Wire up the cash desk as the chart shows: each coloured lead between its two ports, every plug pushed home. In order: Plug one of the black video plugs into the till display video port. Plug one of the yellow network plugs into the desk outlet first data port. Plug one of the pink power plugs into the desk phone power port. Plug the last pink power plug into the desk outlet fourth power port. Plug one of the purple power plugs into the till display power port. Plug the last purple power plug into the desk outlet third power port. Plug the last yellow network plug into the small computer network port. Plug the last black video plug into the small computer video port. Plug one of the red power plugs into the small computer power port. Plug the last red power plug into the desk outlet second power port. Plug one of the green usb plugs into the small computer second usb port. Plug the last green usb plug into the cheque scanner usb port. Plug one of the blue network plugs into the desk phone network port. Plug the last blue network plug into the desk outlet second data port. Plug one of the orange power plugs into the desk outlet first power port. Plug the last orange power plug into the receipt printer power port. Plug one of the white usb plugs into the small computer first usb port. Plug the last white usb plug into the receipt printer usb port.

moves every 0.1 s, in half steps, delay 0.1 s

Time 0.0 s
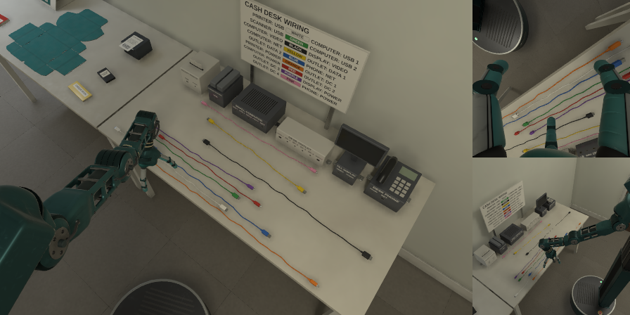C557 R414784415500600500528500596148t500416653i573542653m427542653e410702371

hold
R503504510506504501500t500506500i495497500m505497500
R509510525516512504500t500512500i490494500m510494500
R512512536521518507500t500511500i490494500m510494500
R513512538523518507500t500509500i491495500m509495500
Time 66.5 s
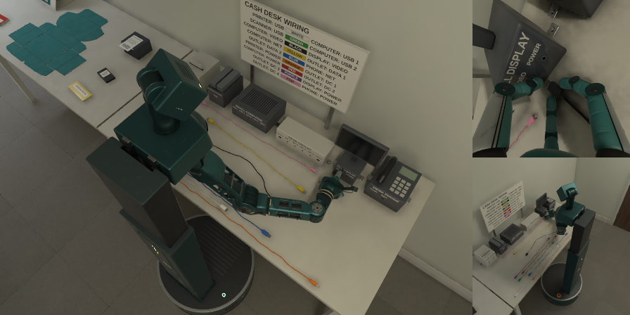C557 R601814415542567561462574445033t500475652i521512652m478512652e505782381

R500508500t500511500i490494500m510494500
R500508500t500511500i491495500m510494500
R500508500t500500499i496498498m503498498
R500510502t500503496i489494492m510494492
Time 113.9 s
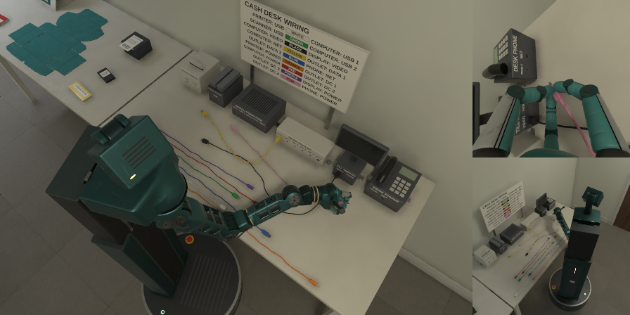C557 R601799384574567507433574494003t500497645i511507649m489507649e486785356

R479500507i479492486m521493487 B512500500
R481500506i479492486m521493487 B510500500
R485500504i479492486m521493487 B508500500
R490500503i478492486m521493487 B505500500
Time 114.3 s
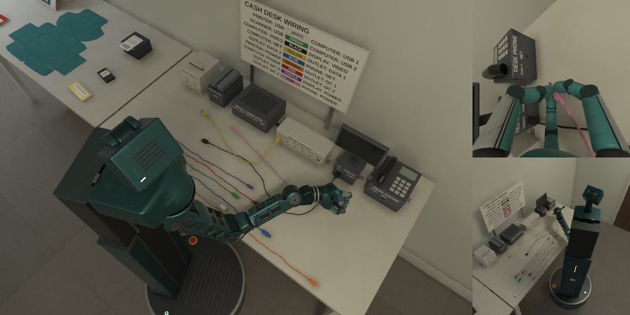C557 R601799384574567507433574494003t500497645i511507649m489507649e487786354

Ri478492486m521493487
R496500501t500500501i478492486m521493487
R496500499i478492486m521493487 B501500501
R494500497i478492486m521493487 B503500503
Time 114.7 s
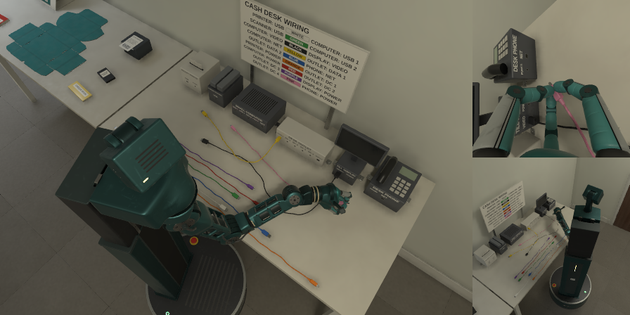C557 R601799385574567507433574494003t500497645i511507649m489507649e488787354

R495500495i478492486m521493487 B504500504
R493500495500502500500i478492486m521493487 B505500506
R491500495i478492486m521493487 B506500508
R487500494500502500500i478492486m521493487 B508500510
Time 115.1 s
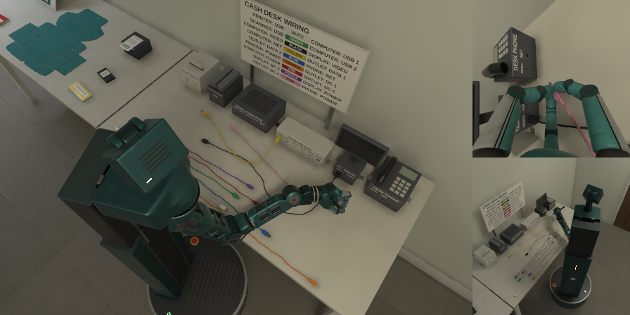C557 R601799385574567507433574494003t500497645i511507650m489507649e488787353

R487500490500502500500i478492486m521493487 B509500510
R485500488500504500500i478492486m521493487 B510500511
R486500484500504500500i478492486m521493487 B511500513
R482500482500504500500i478492485m521493487 B512500514
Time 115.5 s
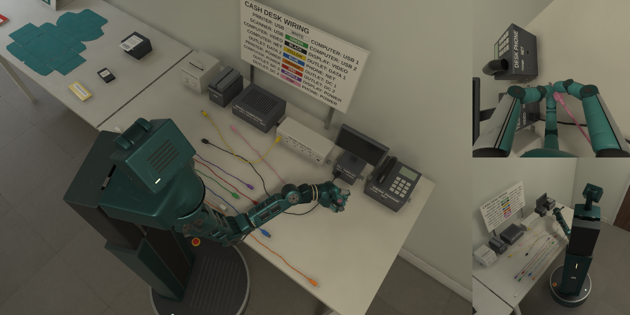C557 R600799387574567508433574493003t500497645i511507650m489507649e488788353

R480500479500506500500t500499500i478492485m521493487 B513500515
R481500477500506500500i478492485m521493487 B514500516
R481500477500506500500i478492485m521493487 B514500517
R479502473500506500500i478492486m521493487 B515500518
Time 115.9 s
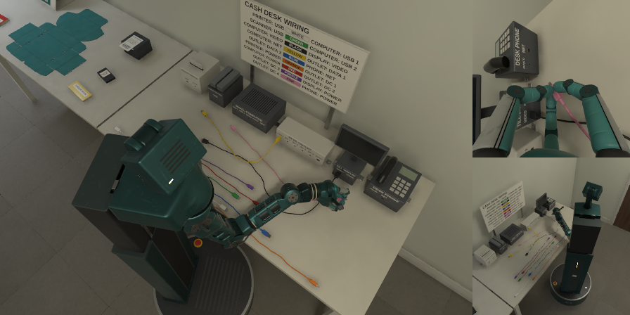C557 R600799388574567509434574493003t500496645i511507649m489507649e489790351

R477500473500506500500i478492486m521493487 B516500519
R478500471500506500500i478492486m521493487 B517500520
R478500469500508500500i478493486m521493487 B517500520
R478500467498508500500i478493486m521493487 B517500520
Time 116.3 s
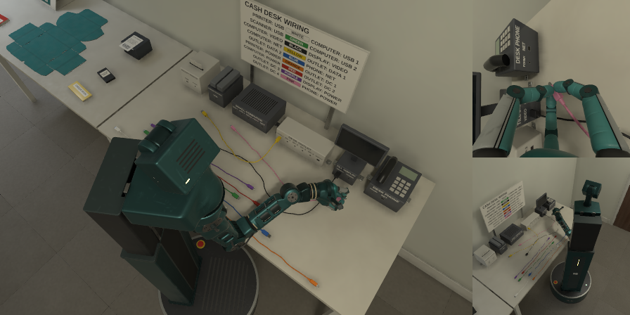C557 R599799389574567510434574492003t500496645i511507649m489507649e491791349

R478500469500508500500i478493486m521493487 B517500521
R476500467500508500500i478493486m521493487 B517500521
R476500467500508500500i478493486m522493487 B517500521
R478500465500508500500i478493486m522493487 B518500521
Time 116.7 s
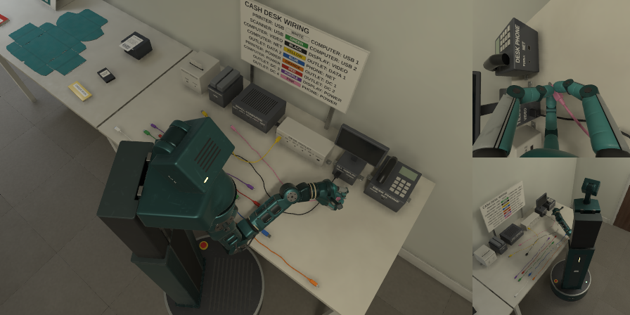C557 R599799389574567510434574492003t500496645i511507649m489507649e492792347

R478500465500508502500i478493486m522493487 B518500521
R478500465500508502500i478493485m522493486 B517500520
R480500465500508500500i478493485m522493486 B516500519
R478500465498508500500i477493486m522493487 B516500519
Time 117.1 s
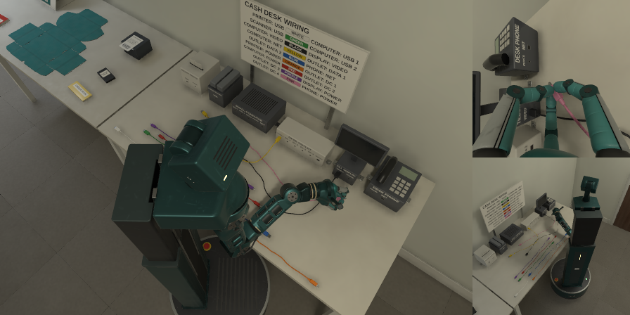C557 R599799389573567510433574492003t500496645i511507649m489507649e494793344

R480500467498508500500i477493486m522493487 B516500519
R482500467500508500500i477493486m522493487 B515500518
R484500470500508500500i477493485m522493487 B514500517
R484500470500508500500i477493485m522493487 B514500516
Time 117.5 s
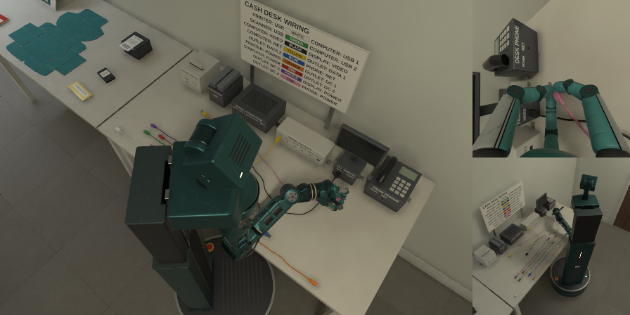C557 R599799389573567510433574492003t500496645i511507649m489507649e496793342

R483500472500508500500i477493485m522493487 B513500515
R487500472500506500500i477493485m522493487 B512500513
R489500474500506500500i477493485m522493487 B510500512
R489500476500506500500i477493485m522493487 B509500511
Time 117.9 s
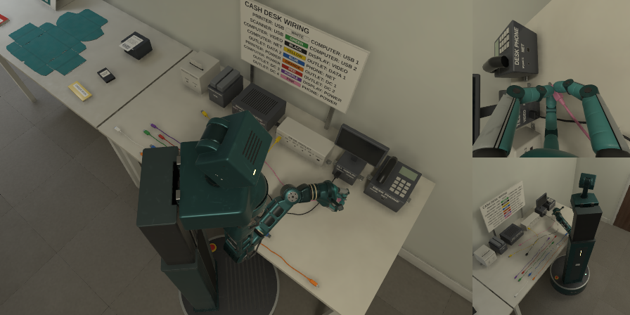C557 R600799388574567509433574492003t500496645i511507649m489507649e498793340

R490500481500506500500t500499501i477493485m522493487 B508500510
R492500481i477493485m522493487 B507500508
R494500483498504500500i477493485m522493487 B506500506
R496498485500504500500i477493485m522493487 B505500505
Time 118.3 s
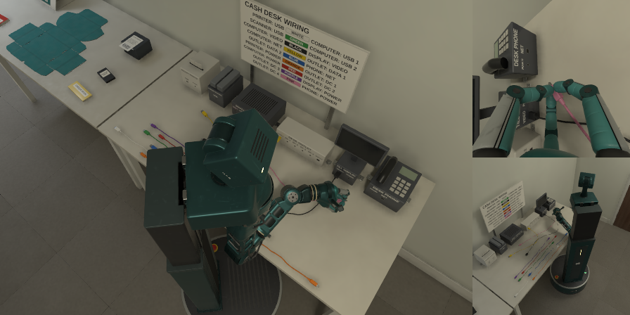C557 R600799387574567509433574493003t500496645i511507649m489507649e499793338

R498498488500504500500i477493485m522493487 B504500503
R499500490i477493485m522494487 B502500502
R501500492i477493485m522494487
R501500494i477493485m522494487
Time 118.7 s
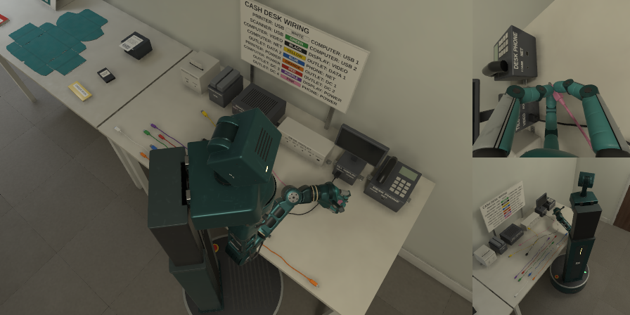C557 R600799386574567507433574493004t500496646i511507649m489507649e500793338

R501500496500502500500i477493485m522494487
Ri477493485m522494487
Ri477493485m522494487
Ri477493485m522494487
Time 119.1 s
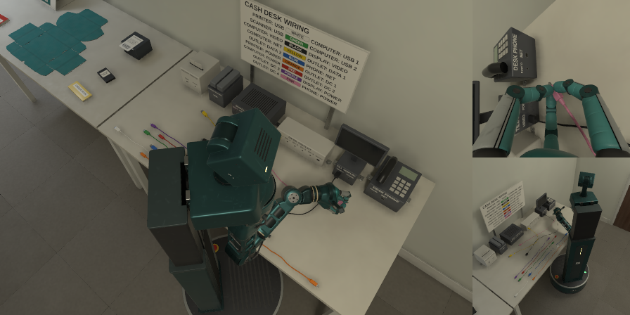C557 R601799385574567507433574494004t500496646i511507649m489507649e499793338

Ri477493485m522494487
Ri477493485m522494487
Ri477493485m522494487
Ri477493485m522494487
Ri477493485m522494487
R500488500503498494500i477493485m522494487
R498470500506494487500i477493485m522494487
R507454489509492477500i477493485m522494487
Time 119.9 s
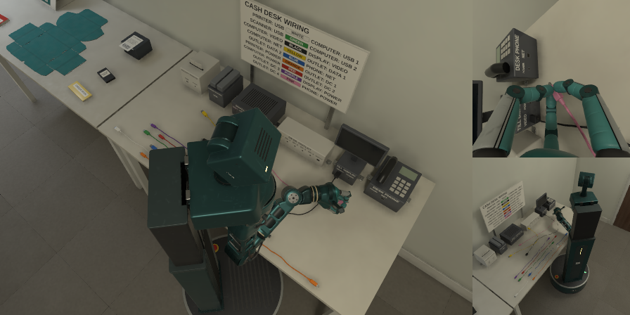C557 R601797385575565508435576494004t500496646i511507649m489507649e499793337

R521444475510494469500i477493485m522494487
R538456456506498470500i477493485m522494487
R556474439501502474500i477493485m522494487
R570490426499502478500i477493485m522494487
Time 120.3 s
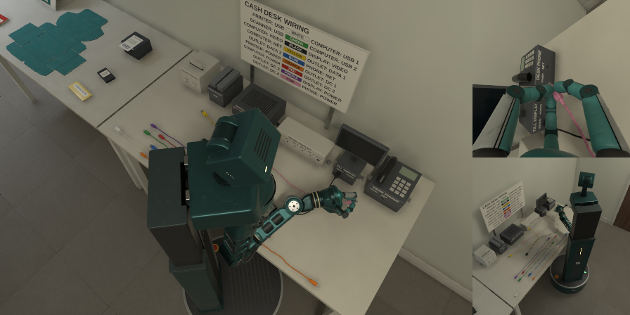C557 R605788380585550514450586496004t500496646i511507649m489507649e494792336

R572496425496500481500i477493485m521494487
R563500435494500487500i477493485m521494487
R547498450495500491500i477493485m521494487
R535496462497498496500t500501500i477493485m521494487
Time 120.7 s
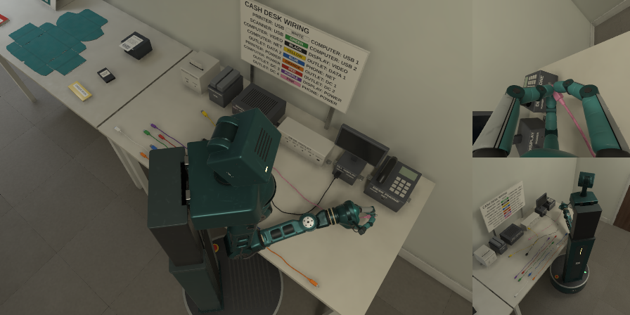C557 R621787364591539513462592494004t500496646i511507649m489507649e497793342

R531498466496498498500i477493485m521494487
R537500460494496499500i477493485m521494487
R553498444492492501500i477493485m521494487
R567500430492488503500i477493485m521494487
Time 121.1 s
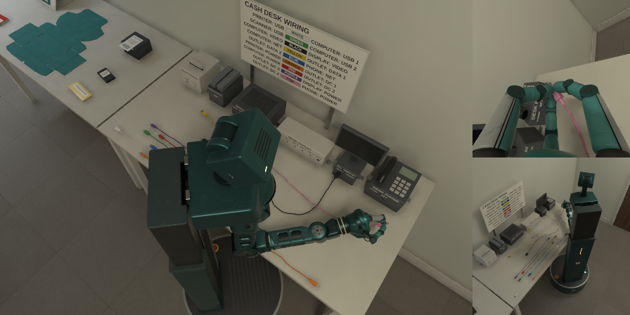C557 R628786356592537514464593490003t500496646i511507649m489507649e503793344

R572504423491486509500i477493485m521494487
R570512426490484515500i477493485m521494487
R558528437491482523500i477493485m521494487
R542542453494480528500i477493485m521494487
